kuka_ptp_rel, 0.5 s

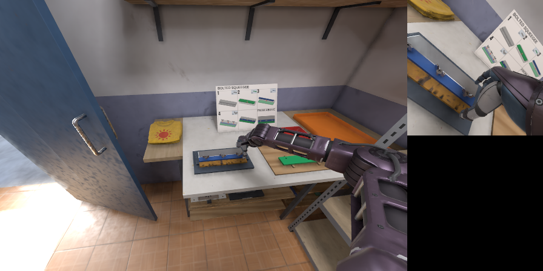R joints 87 57 -100 94 58 -52 52, 579 -260 86, 0 0 -100, 100 -2 0, 43, tips 13 1 105, 13 77 105, 5 37 63, -8 34 56, -18 33 50. Torso joints 673. Base. Camera 137 -14 557, 78 -11 -62, -14 -99 0

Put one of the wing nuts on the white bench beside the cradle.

PTP_REL {A1 -0.10, A2 -0.53, A3 0.21, A4 -0.86, A5 0.32, A6 0.06, A7 -0.44}
GRIP(44.4)
SET_thumb({thumb_x -0.1, thumb_y -1.5, thumb_z 0.4})
SET_index({index_x 0.5, index_y 2.4, index_z 0.0})
SET_middle({middle_x -0.5, middle_y 0.5, middle_z 4.5})
